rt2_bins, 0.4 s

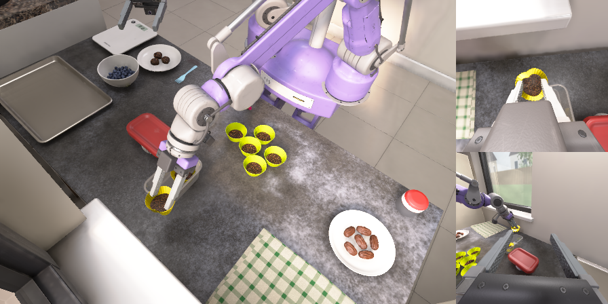R 407 -290 1053, 81 58 -12, 57 -82 -6, 80. L 658 48 877, 51 0 -86, 0 -100 0, 39. Camera 809 326 1480, -48 -34 -81, -65 76 7

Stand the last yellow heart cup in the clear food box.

0 128 128 128 128 128 128 0 96 93 124 128 127 137 120
